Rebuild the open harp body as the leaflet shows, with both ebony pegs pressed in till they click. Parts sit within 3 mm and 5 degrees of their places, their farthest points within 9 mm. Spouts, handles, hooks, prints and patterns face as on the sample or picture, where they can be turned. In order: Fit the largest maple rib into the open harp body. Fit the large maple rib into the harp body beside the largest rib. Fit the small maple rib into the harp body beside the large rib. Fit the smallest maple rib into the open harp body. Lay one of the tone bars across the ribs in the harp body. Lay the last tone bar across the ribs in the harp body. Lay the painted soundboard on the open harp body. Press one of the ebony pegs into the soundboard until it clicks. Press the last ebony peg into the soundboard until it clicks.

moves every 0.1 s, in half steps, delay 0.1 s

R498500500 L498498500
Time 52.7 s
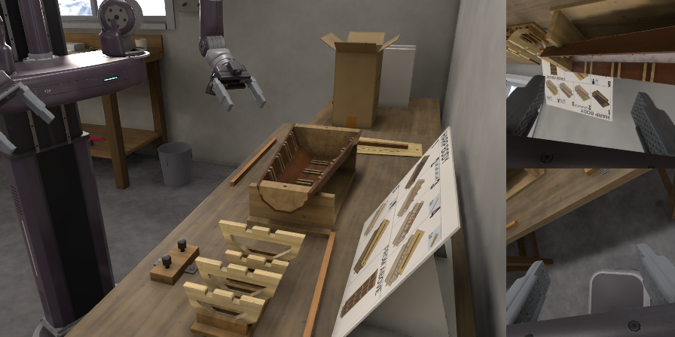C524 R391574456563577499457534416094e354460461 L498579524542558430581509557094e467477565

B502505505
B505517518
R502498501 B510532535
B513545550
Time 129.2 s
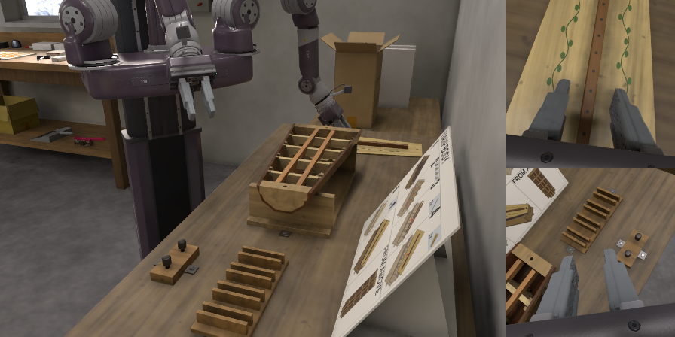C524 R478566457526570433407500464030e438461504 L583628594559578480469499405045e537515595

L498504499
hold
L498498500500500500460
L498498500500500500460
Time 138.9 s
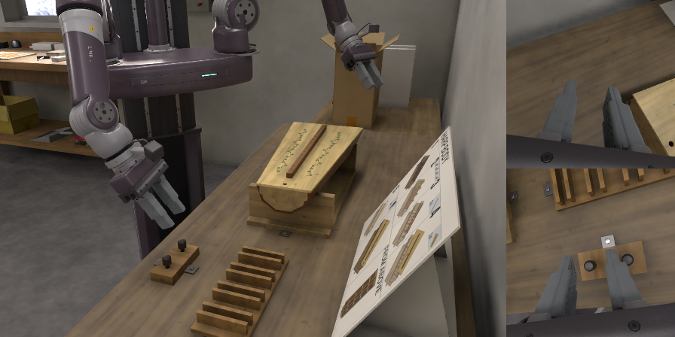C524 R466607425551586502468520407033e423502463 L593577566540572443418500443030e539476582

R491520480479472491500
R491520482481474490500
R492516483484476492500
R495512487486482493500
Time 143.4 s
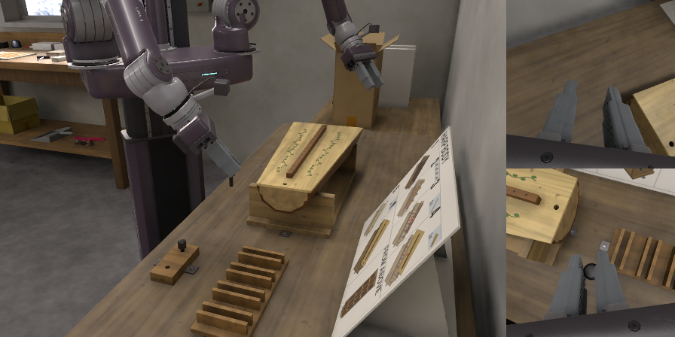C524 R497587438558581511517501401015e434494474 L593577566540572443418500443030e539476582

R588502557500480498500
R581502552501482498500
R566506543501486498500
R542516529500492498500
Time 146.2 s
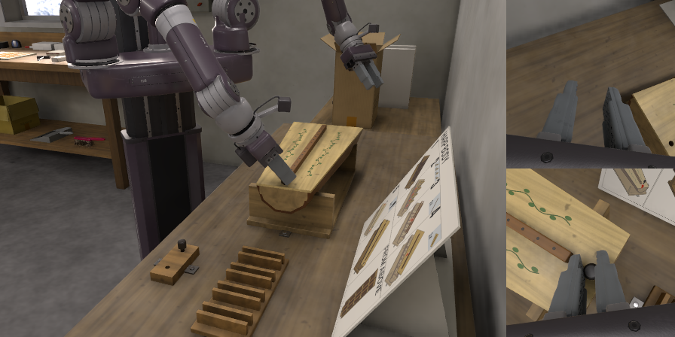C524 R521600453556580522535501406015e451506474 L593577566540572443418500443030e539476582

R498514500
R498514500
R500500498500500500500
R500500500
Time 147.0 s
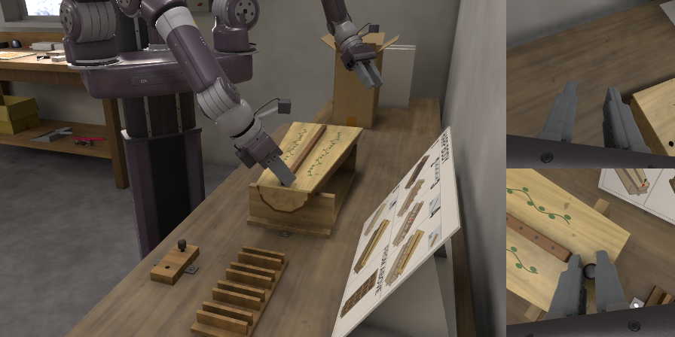C524 R521600453556580522535501406015e451507474 L593577566540572443418500443030e539476582

R500500500500500500510
hold
hold
R496498501
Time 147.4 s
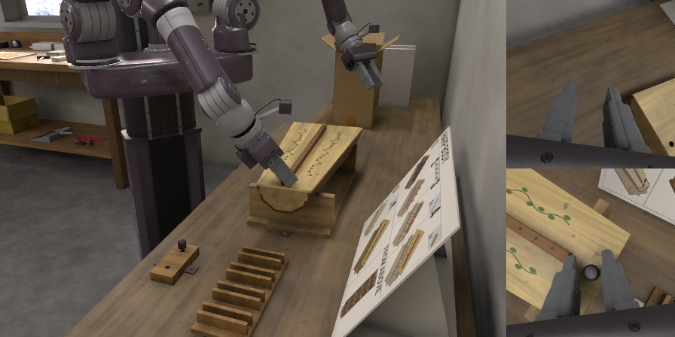C524 R522600453556580522535502406025e451507474 L593577566540572443418500443030e539476582

R496496501
R496476501
R491450498500500500506
R462450487
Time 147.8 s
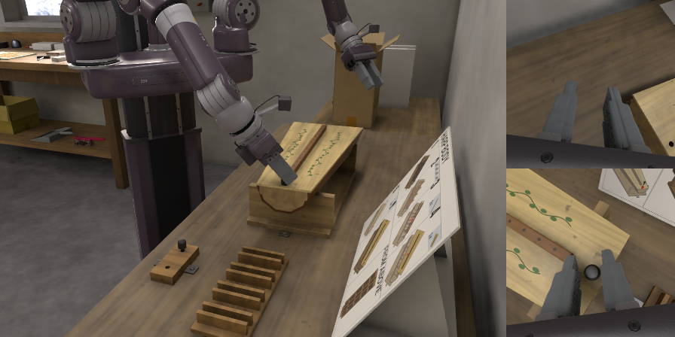C524 R521597453556580522535501406030e451506474 L593577566540572443418500443030e539476582

R425468473500500500505
R398490463
R391504457500500500500
R393522458
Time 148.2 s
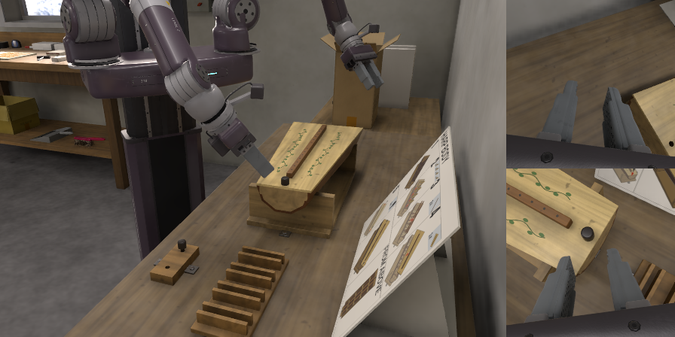C524 R506592447556580521534501406036e442498473 L593577566540572443418500443030e539476582

R398540461
R402556462
R407566463
R413566466
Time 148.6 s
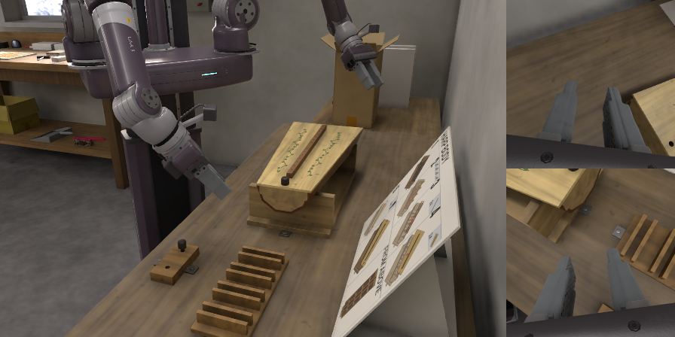C524 R486601439556580522534501406036e433501467 L593577566540572443418500443030e539476582

R419562471
R432550475
R451536483
R471520491
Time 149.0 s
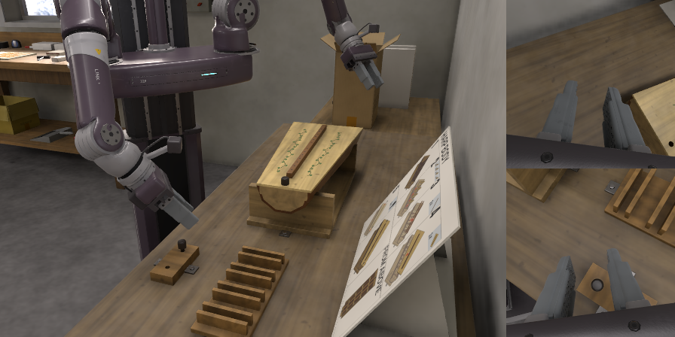C524 R471612433557579522535502406036e425511461 L593577566540572443418500443030e539477582

R487508497
hold
hold
R498522500
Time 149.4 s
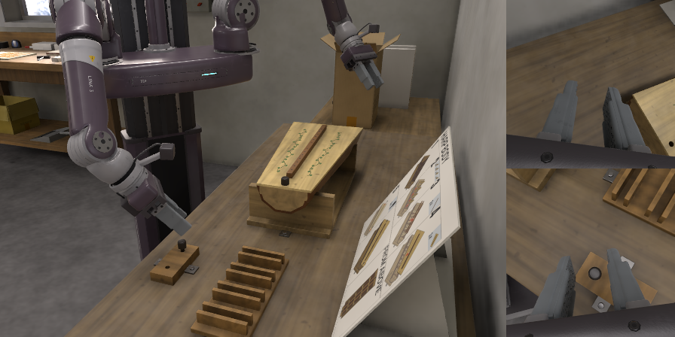C524 R468614433556580522535501406036e423513459 L593577566540572443418500443030e539477582

R499544502
R498550500
R498542500
R498524500
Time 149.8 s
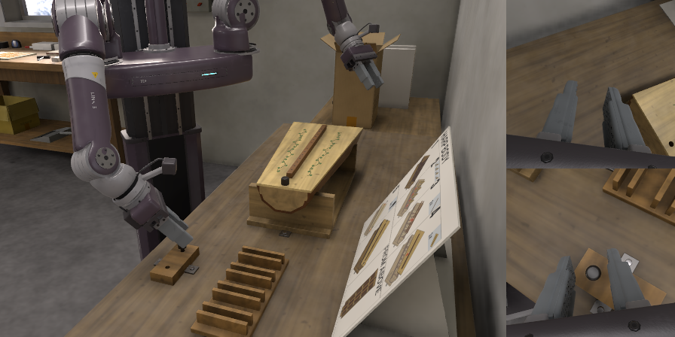C524 R469622433556580522535502406036e424519458 L593577566540572443418500443030e539477582

hold
hold
R498498500498502500464
hold
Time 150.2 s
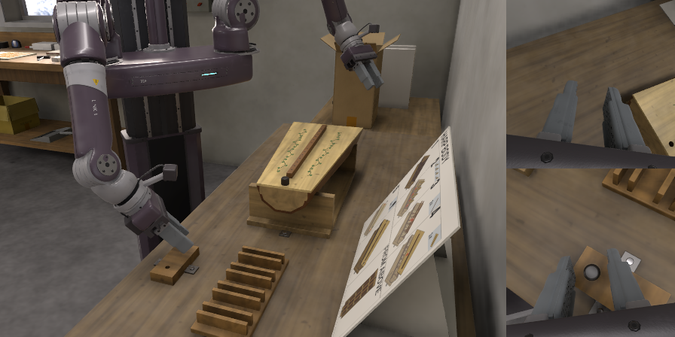C524 R469624433556580522534501406033e424521457 L593577566540572443418500443030e539477582

hold
hold
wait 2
R498474500e497486511
R499444502
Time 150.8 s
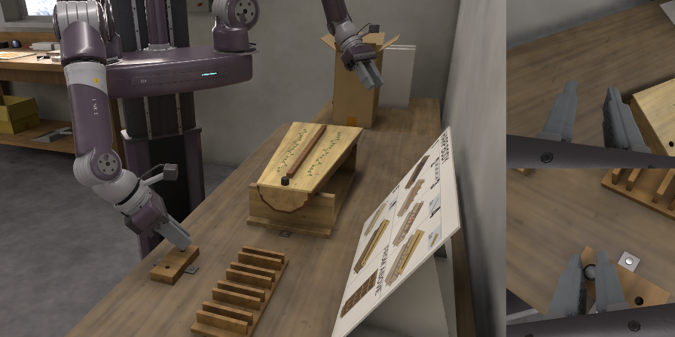C524 R469624433556580521534501406015e424521458 L593577566540572443418500443030e539477582

R504414507
R511400518
R517392529502498500500
R524394539
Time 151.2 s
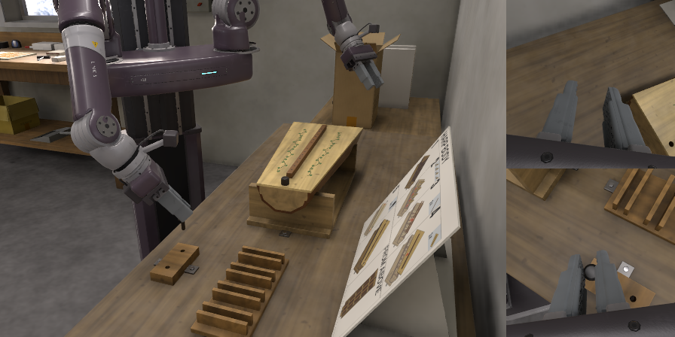C524 R470606435556580520533500406015e424508463 L593577566540572443418500443030e539476582

R538406553
R547422565502496500500
R556450579501492498500
R565474587501490498500
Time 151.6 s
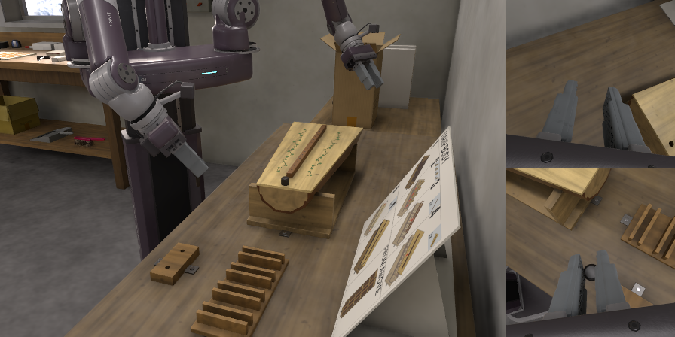C524 R479588446555581521535500406015e425492474 L593577566540572443418500443030e539476582

R568492592502490500500
R567498595502492500500
R567500595501492498500
R569498594501492498500
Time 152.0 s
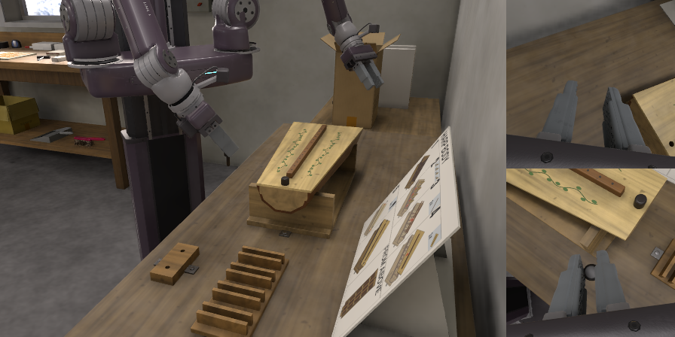C524 R493587465554581524541500409015e431488484 L593577566540572443418500443030e539476582

R567500595502490500500
R569500594502490500500
R569500594501492498500
R567498595501492498500
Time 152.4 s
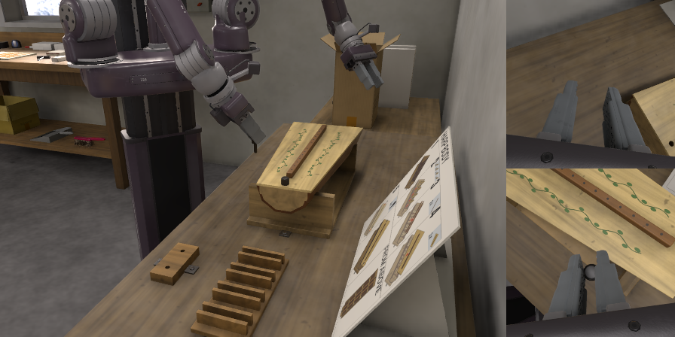C524 R508587485552581528547501412015e439488491 L593577566540572443418500443030e539476582

R566498593501492498500
R568498592501490498500
R569500594500490500500
R569498594500492500500
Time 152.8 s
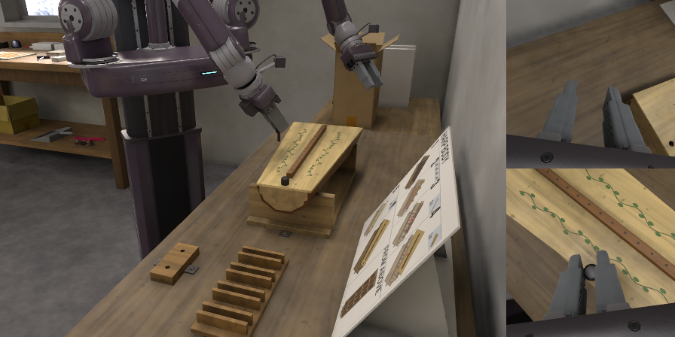C524 R522587504551580531552501415015e447489499 L593577566540572443418500443030e539476582

R569498594501492498500
R566498593501492498500
R566498593501492498500
R567498595500490500500
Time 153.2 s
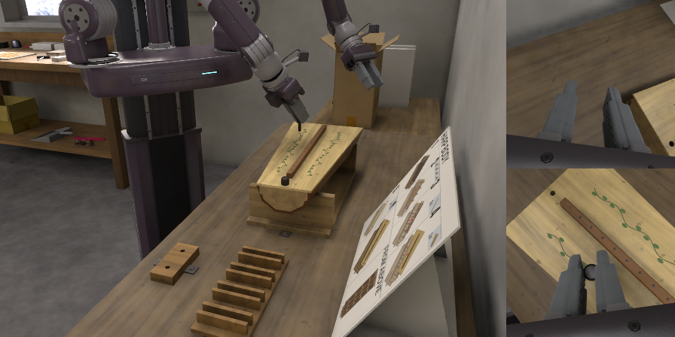C524 R536588523548581534557501418015e457492507 L593577566540572443418500443030e539476582

R569500594500490500500
R568500590501492498500
R562500584501494498500
R551504574500494498500
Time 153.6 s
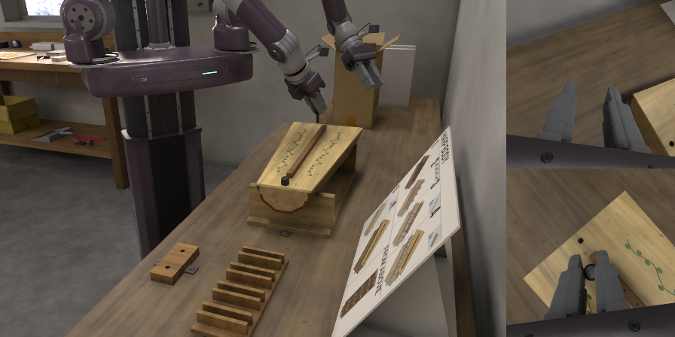C524 R551588542546581537562501421015e469496516 L593577566540572443418500443030e539476582

R535514549e536528528 Le500502502
R516524525501498498500
R504518509
hold
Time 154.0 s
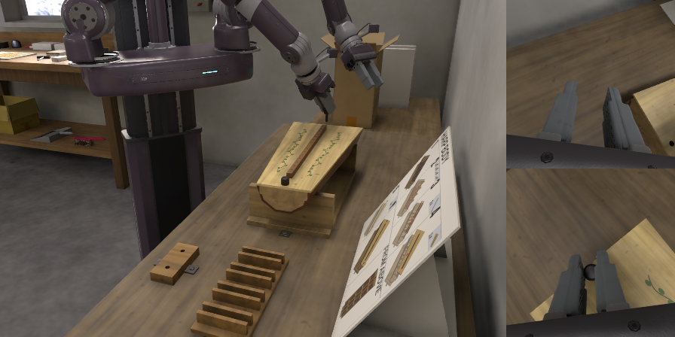C524 R557592551545581538564500423015e476501522 L593577566540572443418500443030e539476582

hold
hold
R498500499
R498504499
R500508498
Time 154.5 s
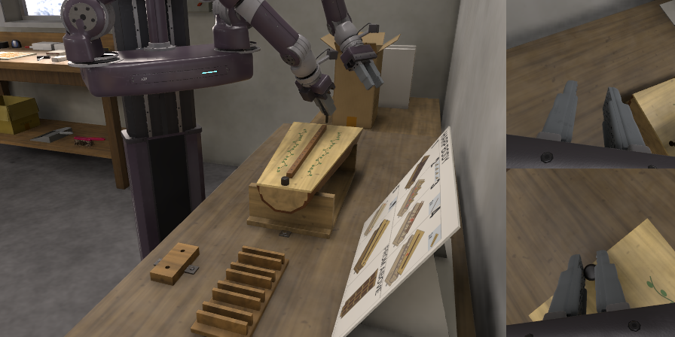C524 R557592551546580538564500423015e476502522 L593577566540572443418500443030e539476582

R500510498
R498510499
R498508499
R498508499
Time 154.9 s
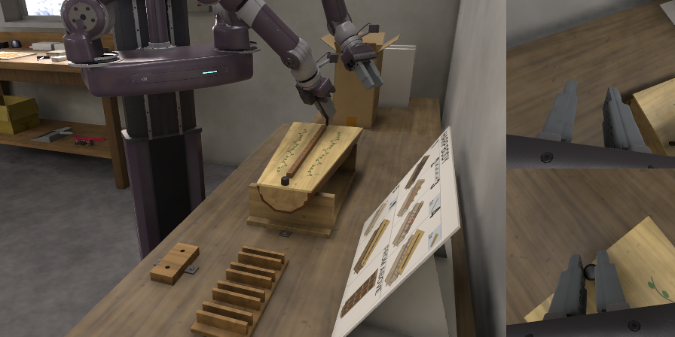C524 R557594551546580538564500423015e477504522 L593577566540572443418500443030e539476582

R498508499
R498510499
R498510499
R498512500
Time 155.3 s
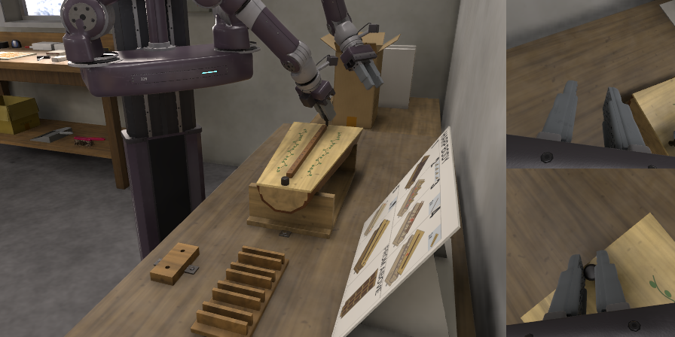C524 R557596551546580538564500423015e477506522 L593577566540572443418500443030e539476582

R498510500
R498510500
R498512500
R498510500500500500500
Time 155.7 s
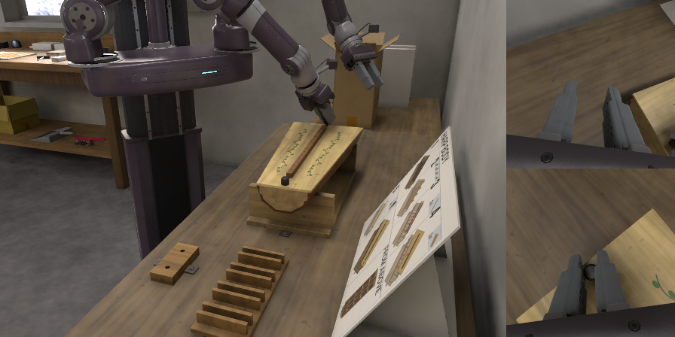C524 R557599551546581538564500423015e477508522 L593577566540572443418500443030e539476582

R498510500
R498512500
R500514500
R498514500
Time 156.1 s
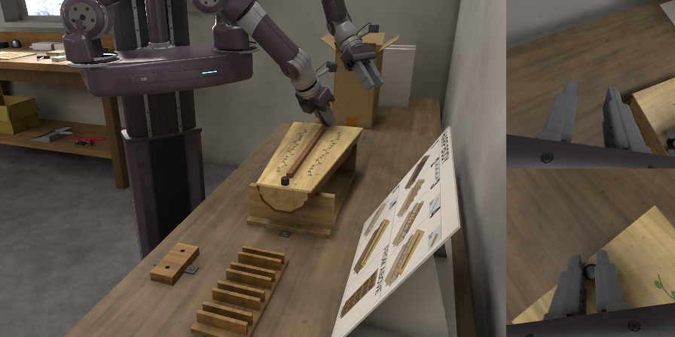C524 R557600551546581538564500423015e477509522 L593577566540572443418500443030e539476582

hold
hold
R500500500
hold
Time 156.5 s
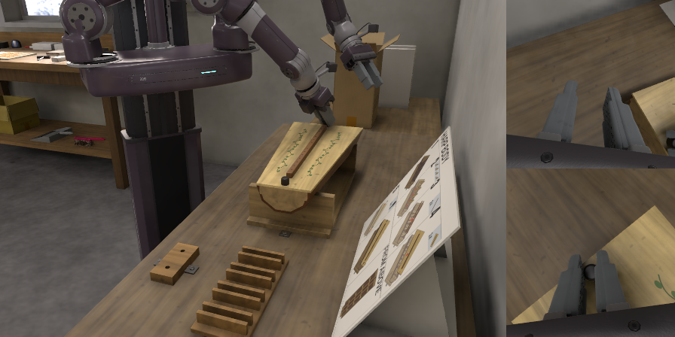C524 R557600551546580538564500423015e478510522 L593577566540572443418500443030e539476582

hold
hold
hold
hold
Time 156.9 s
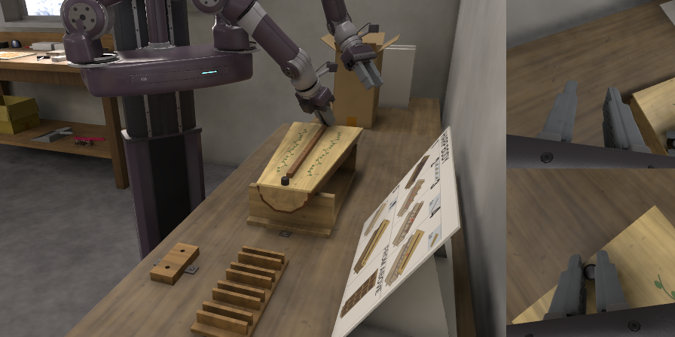C524 R557600551545581538564500423015e478509522 L593577566540572443418500443030e539476582

R500500500500500500510
hold
hold
hold
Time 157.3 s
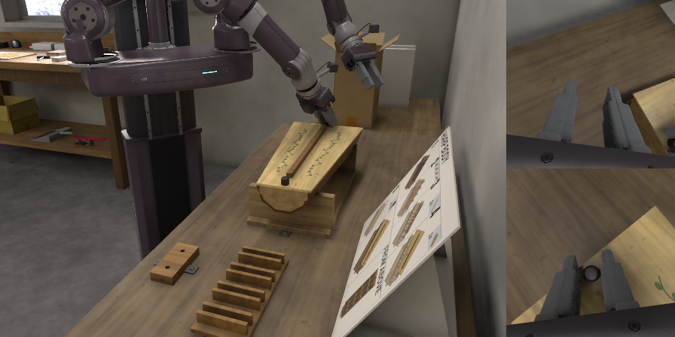C524 R558601551545581538564500423025e478510522 L593577566540572443418500443030e539476582

R496488499
R496468499
R497448488
R499434469
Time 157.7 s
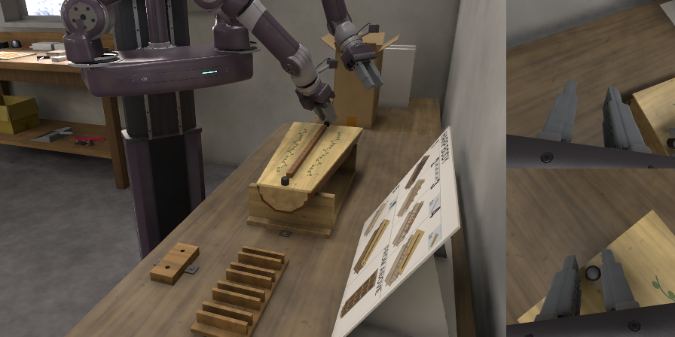C524 R557596551545581538564500423025e477507522 L593577566540572443418500443030e539476582

R498432449
R497434437
R497440431
R499448436
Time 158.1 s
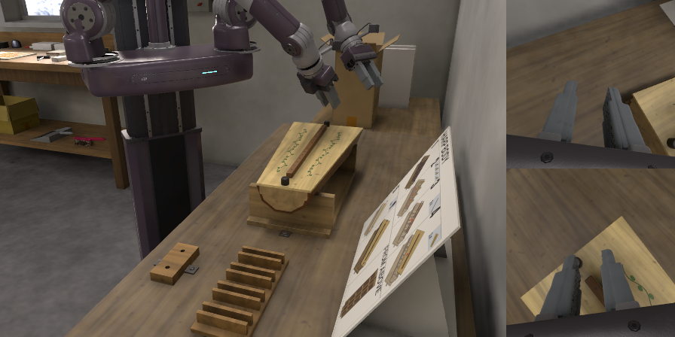C524 R557583540546580538564500423025e475496517 L593577566540572443418500443030e539476582

R497458447
R497468462
R498478476
R499490488
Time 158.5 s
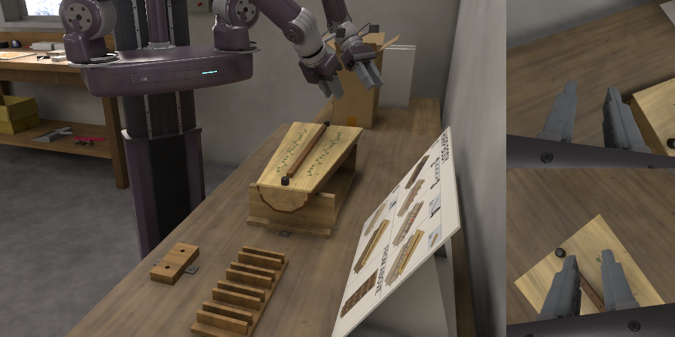C524 R557575531545581538564501423025e473490511 L593577566540572443418500443030e539476582

hold
hold
hold
hold
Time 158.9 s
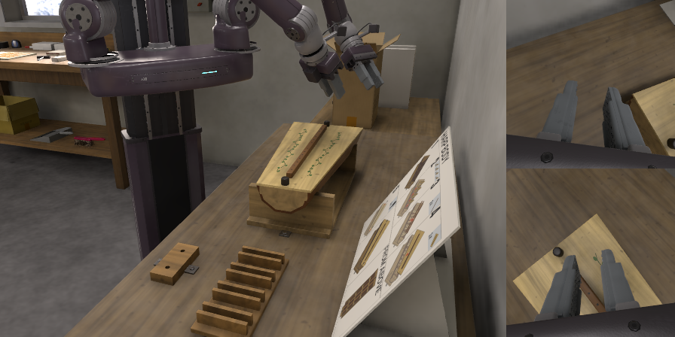C524 R558574530545581538564501423025e473489510 L593577566540572443418500443030e539476582

hold
hold
R498498499
hold
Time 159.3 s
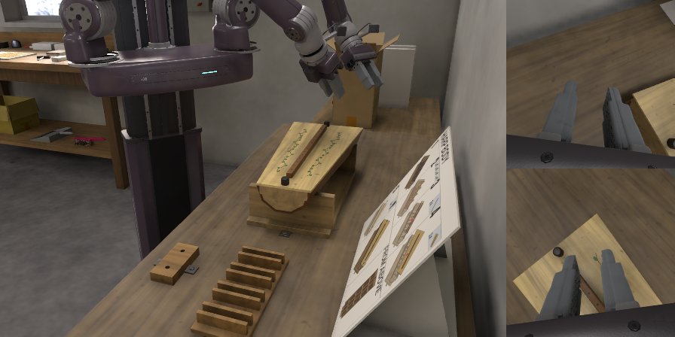C524 R558574530545581538564500423025e473489510 L593577566540572443418500443030e539476582

hold
hold
hold
hold
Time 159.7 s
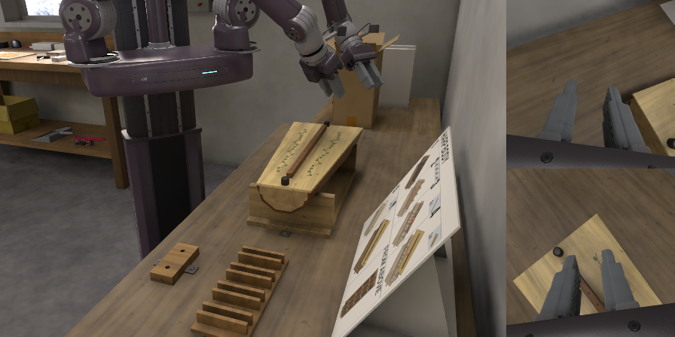C524 R558574530545581538564500423025e473489510 L593577566540572443418500443030e539476582

done
